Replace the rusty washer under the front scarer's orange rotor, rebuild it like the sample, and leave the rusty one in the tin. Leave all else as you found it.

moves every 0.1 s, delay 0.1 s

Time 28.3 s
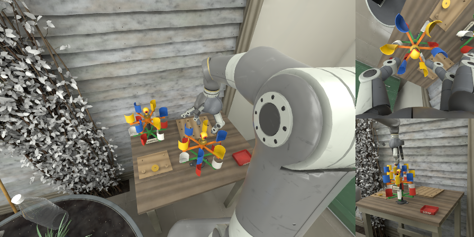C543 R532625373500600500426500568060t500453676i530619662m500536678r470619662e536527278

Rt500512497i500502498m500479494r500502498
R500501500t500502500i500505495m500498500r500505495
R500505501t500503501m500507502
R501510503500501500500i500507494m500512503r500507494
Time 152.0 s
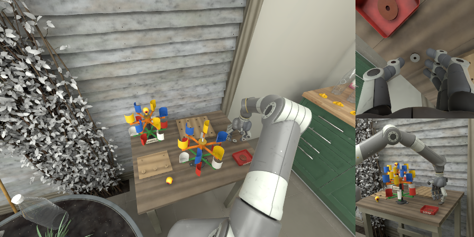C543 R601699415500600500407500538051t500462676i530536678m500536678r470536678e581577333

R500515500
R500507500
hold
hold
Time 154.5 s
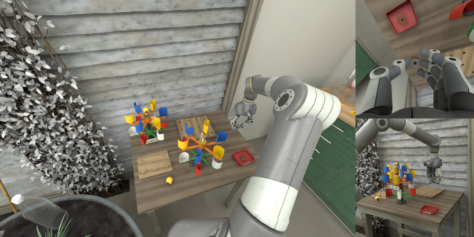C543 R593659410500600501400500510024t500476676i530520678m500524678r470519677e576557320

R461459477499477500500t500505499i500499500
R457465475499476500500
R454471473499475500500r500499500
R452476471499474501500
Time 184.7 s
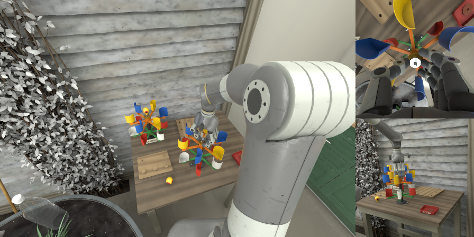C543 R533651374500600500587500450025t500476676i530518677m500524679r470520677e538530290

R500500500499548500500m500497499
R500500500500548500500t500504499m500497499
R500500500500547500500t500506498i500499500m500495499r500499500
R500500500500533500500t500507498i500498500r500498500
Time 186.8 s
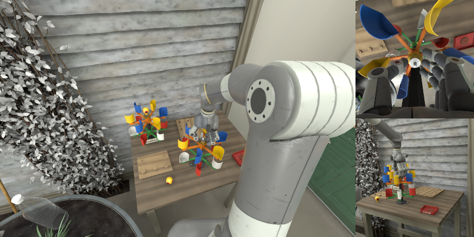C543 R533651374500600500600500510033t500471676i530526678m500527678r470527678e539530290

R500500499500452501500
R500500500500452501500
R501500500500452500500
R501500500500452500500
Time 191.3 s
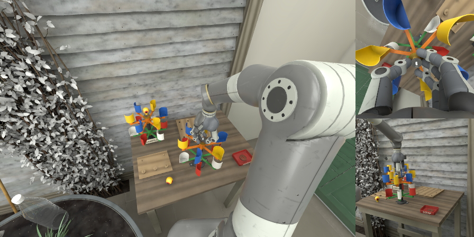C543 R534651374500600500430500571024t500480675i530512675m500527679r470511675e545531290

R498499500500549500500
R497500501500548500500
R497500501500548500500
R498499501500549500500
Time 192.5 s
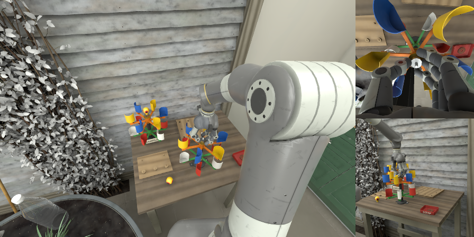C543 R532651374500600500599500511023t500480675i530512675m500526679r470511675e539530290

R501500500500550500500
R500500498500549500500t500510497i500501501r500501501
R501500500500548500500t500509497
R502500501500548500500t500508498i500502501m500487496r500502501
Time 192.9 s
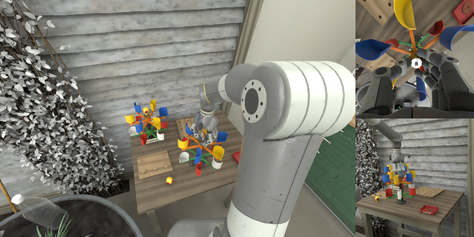C543 R532651375500600500580500440023t500480675i530513675m500526679r470511676e537530291

R503500502500550500500t500509497i500501500m500486495r500501500
R506500503500551500500t500508497
R505500501500543500500t500507497i500501500m500487496r500501500e501500501
R502500500500523500500
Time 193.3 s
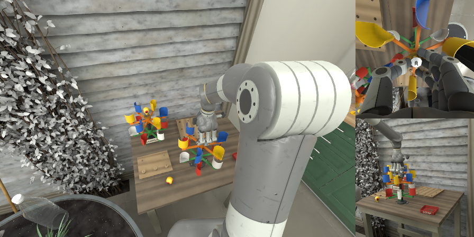C543 R533651375500600500517500401023t500480676i530514676m500526679r470512676e535531291

R501500500t500509497
Rt500511496i500499500m500485496r500499500
Rt500512496
Rt500507498m500491498
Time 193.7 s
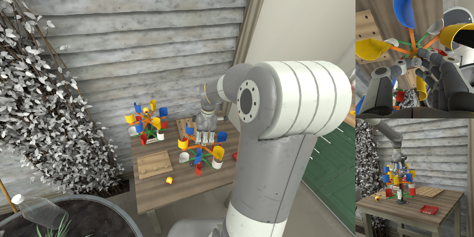C543 R533651375500600500496500400024t500479676i530515676m500526679r470513676e536531291

R502500500500499500500t500501500i500501500m500498500r500501500
Rt500498500i500502500m500501500r500502500
Rt500497500i500504500m500502500r500504500
R502498499t500496499i500505500m500503499r500505500
R501493499t500493500i500508501m500505499r500510501
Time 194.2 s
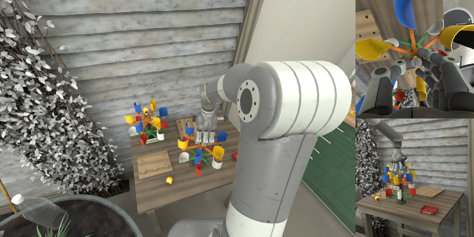C543 R533651375500600500497500400028t500477676i530516676m500529680r470514676e536531291

R500486500500501500500t500490500i500511501m500506499r500513501
R499478500t500492500i500510501m500502499r500512501
R499473500i500507501m500498499
R500473500t500498500i500504501r500504501
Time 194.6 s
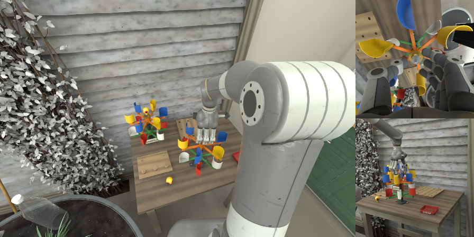C543 R533645375500600500496500400041t500469676i530526677m500534678r470526677e536530288

R500476500
R500483500m500499500
R500490500
Ri500501500
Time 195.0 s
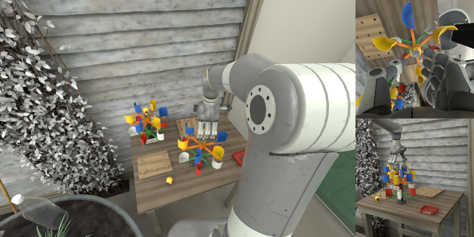C543 R533635375500600500496500400041t500467676i530530678m500531678r470530678e536528283

R500499500
R500500500
hold
Rt500499501i500503501m500501501r500503501
Rt500487504i500520504m500513504r500521504
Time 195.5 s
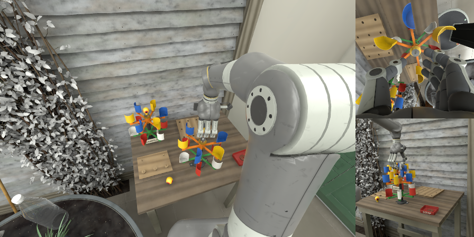C543 R533634375500600500496500400041t500467676i530531678m500531678r470530678e536528283

Rt500466506i500546502m500534505r500555500
Rt500452502i500576487m500545501r500570490
Rt500456497i500566482m500546496r500562482
Rt500471495i500545479r500544478
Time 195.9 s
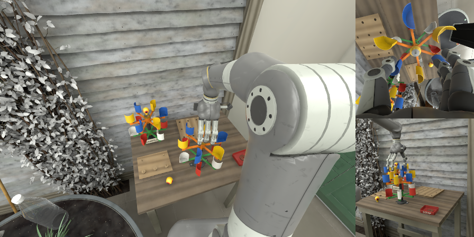C543 R533634375500600500496500400113t500432682i530591677m500569683r470590677e536528283

Rt500484495i500519487r500522486
Rt500490497i500510491r500512490
hold
R498498499500495500500t500503499i500508493m500494500r500504497
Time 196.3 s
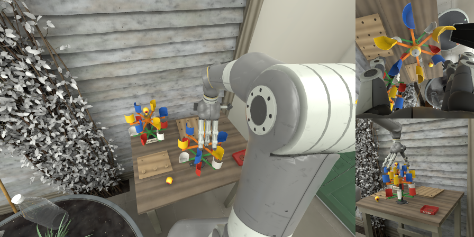C543 R533634375500600500496500400152t500409677i530618663m500590678r470622659e536528283

R493492495500484500500t500511500m500488500
R488487491500472500500t500510499
R483486486500460500500t500509499m500490499
R479487484500451500500t500508499m500490499
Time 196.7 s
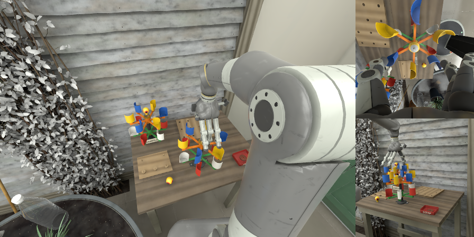C543 R529630372500600500528500404136t500419677i530621660m500578679r470625656e536528280

R478490484500448500500t500507499m500489499
R479494484500447500500t500507500m500489500
R480497485500447500500t500507500m500488500
R480500485500447500500t500507500m500487500
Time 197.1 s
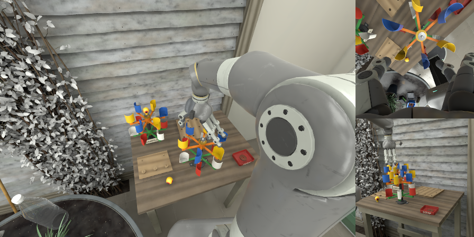C543 R519626365500600501589500455115t500427676i530622660m500565678r470625657e535526273

R480502486499447500500t500508500m500488500
R480504486499446500500t500509500m500488500
R482507486500446500500t500509500m500488500
R482509486500447500500t500509500m500488500
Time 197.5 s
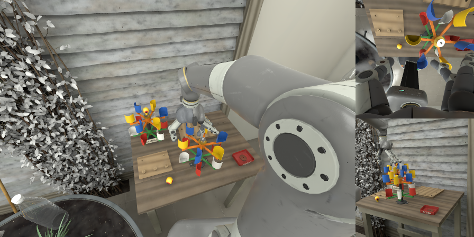C543 R511627359500600500593500536091t500435676i530622660m500550678r470625657e535526269

R482512486500447500500t500510500m500488500
R482514487499447501500t500510500m500495500
R483517487499447500500t500510500m500495500
R484519488500447500500t500511500m500497500
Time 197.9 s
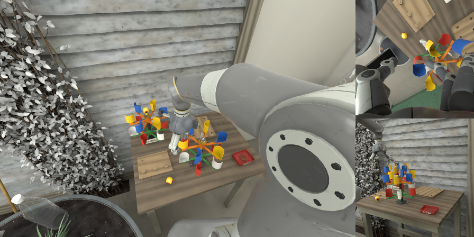C543 R502633353500600500536500593070t500446676i530622660m500539678r470625657e534526267

R484522488500447501500t500511500m500497500
R485526488500447501500t500512500
R486530489500447500500t500504499i500502498m500491498r500499501
R486533490500447500500t500501500i500503497m500499500r500499500
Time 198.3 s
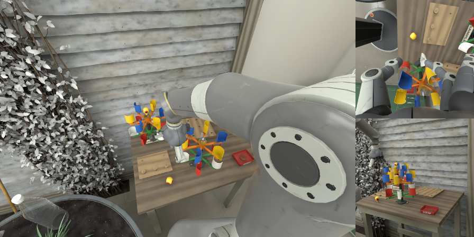C543 R495644347500600500455500590055t500458676i530622660m500536678r470625657e533526269

R487539490500447500500t500504499m500496499
R489545491500447500500t500513498i500501499m500486497r500498502
R490551493500449501500t500504500i500504496m500503501r500503497
R492553495500454501500r500504497
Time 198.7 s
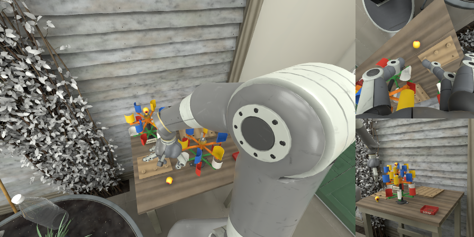C543 R490663343501600500404501527038t500464675i530620661m500526676r470620661e529528279

R496548496501464501500m500510502r500505496
R498539498501474501500i500503497
R499529499501484500500r500502498
R500519500501492500500
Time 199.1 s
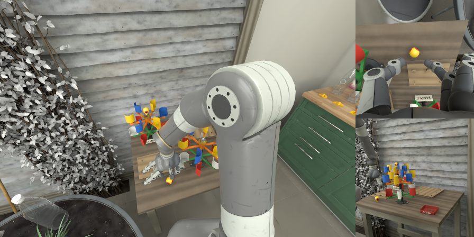C543 R488683342500600500403500477049t500463676i530620661m500535678r470624658e525533296

R500509500500496500500i500503497
Ri500503497
Ri500506495
Ri500507494
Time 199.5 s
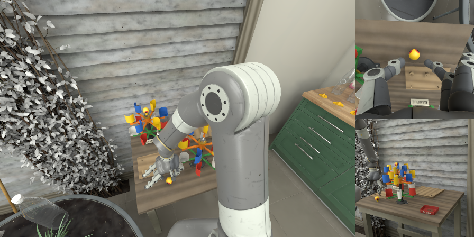C543 R488687342500600500404500472049t500463676i530618663m500535678r470623659e524535300

R500502500i500508493
R501508500i500503497
R501516501
R500524501
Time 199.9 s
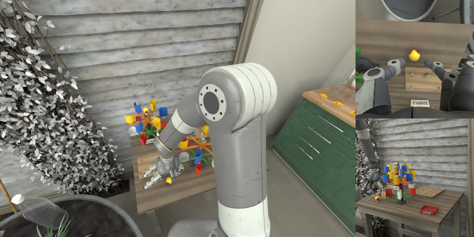C543 R488689342500600500404500472049t500463676i530624657m500535678r470623659e523536302

R500527501
R500522500
R500515500
hold
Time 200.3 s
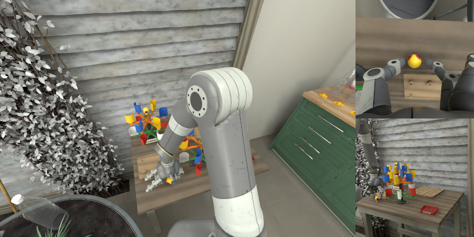C543 R488700342500600499404500472049t500463676i530624657m500535678r470623659e519542310

hold
hold
hold
R500500500t500506500m500494500r500502498
Rt500512500m500488500
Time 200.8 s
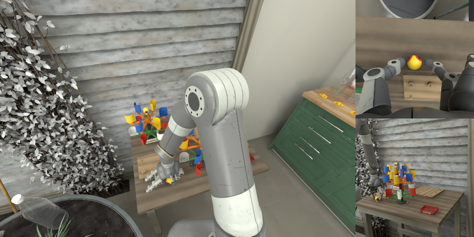C543 R488700342500600500404500472049t500463676i530624657m500535678r470623659e518542311

Rt500512500m500488500
Rt500512500m500488500
Rt500504498i500498501m500491497r500502498
Rt500512495i500493506m500477491r500498501
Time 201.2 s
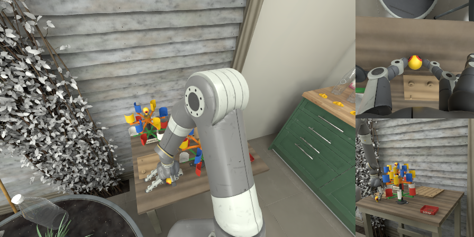C543 R488700342500600500404500472034t500471676i530624657m500528679r470622660e518542311

Rt500521491i500493506m500465483r500495504
Rt500523490i500492506r500493506
R500498500t500525490i500492506m500465484r500494504
R500490500i500492506m500466485r500496503
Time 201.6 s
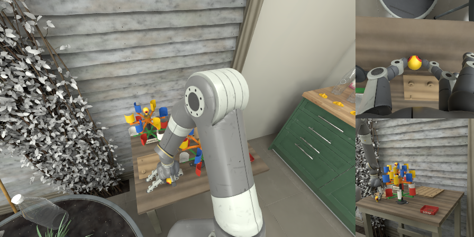C543 R488700342500600500404500472030t500471676i530617663m500525677r470614666e518542311

R500480500i500492505r500496503
R501470499i500492505r500494504
R501460500i500492505r500497502
R500449500i500492505
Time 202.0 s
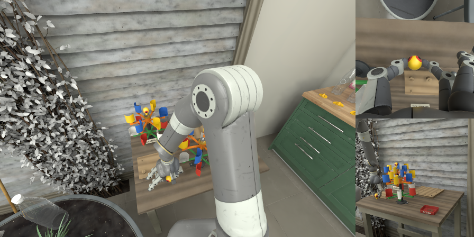C543 R488692342500600500404500472030t500471675i530607670m500525677r470609670e522538305

R500442500i500492504r500499500
R501439501
R503439503499501500500
R508440506i500497501r500495502
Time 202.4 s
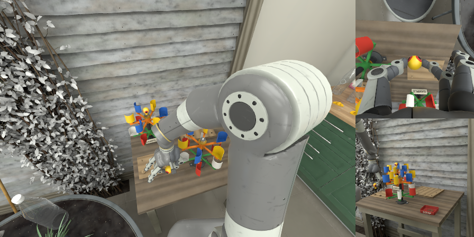C543 R488667342500600501404500472030t500471675i530598675m500525677r470605671e529529285

R514441510r500494503
R521445515499501500500r500494503
R528452521r500494503
R535462526499502499500
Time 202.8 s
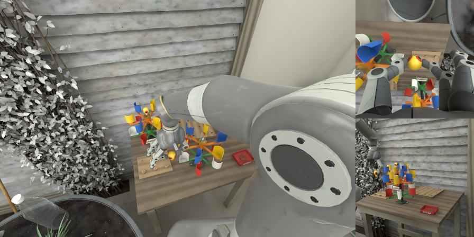C543 R494641347499600500404499473030t500471675i530595676m500525677r470600674e533526268

R541472530
R547484534500501499500
R549495536500502500500
R547504534
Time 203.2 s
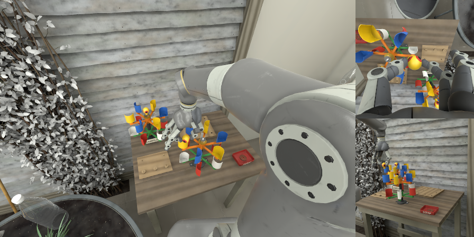C543 R512628359499600500403499475030t500471675i530595676m500525677r470596676e535526269

R541511530500501499500
R532515523501501499500
R522516516501501499500
R511515507
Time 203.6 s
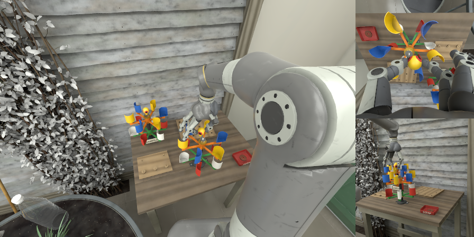C543 R530632372499600500403499477030t500471675i530595676m500525677r470596676e538528280

R503512502
R500506500
hold
R500500500
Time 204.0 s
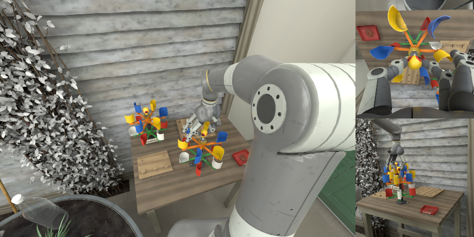C543 R533637374500600500403500477030t500471675i530595676m500525677r470596676e538528284

hold
R500501500500501500500
R500503500
R500505500
R500505500
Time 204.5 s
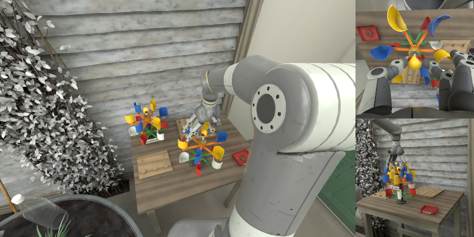C543 R533638374500600500402500478030t500471675i530595676m500525677r470596676e538529284

R500503500
R500502501
R500503501
R500503500
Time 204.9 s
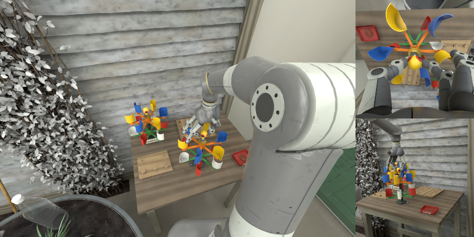C543 R533640374500600500402500478030t500471675i530595676m500525677r470596676e538529285

R500503499
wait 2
R500501500
R500499500
R501498500
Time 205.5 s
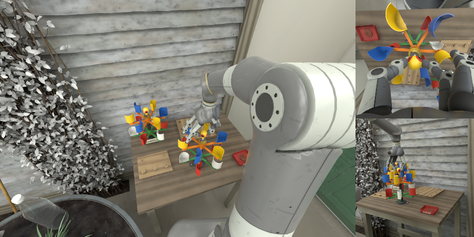C543 R533640374500600500402500478030t500472675i530595676m500525677r470596676e538529285

R501497500
R500497500
hold
hold
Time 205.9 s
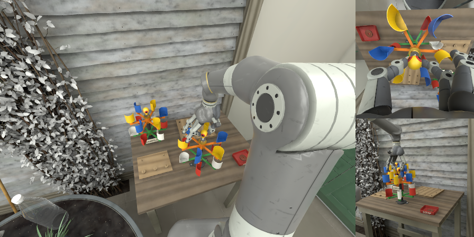C543 R533639374500600500402500478030t500472675i530595676m500525677r470596676e538529285

hold
R500500499
R501500498
hold
R500501499
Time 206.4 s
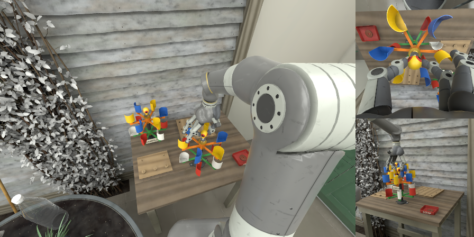C543 R533639374500600500402500478030t500472675i530595676m500525677r470596676e538529284

R500502500
R500502500
R500502500
R500503500
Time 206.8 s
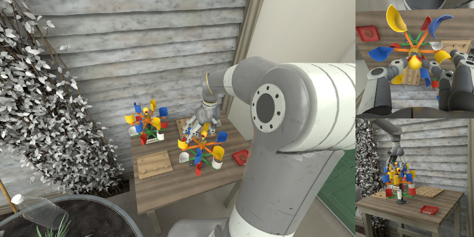C543 R533639374500600500402500478030t500472675i530595676m500525677r470596676e538529284

R500503500
R500503500
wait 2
R500501500
R500499500
R500498500
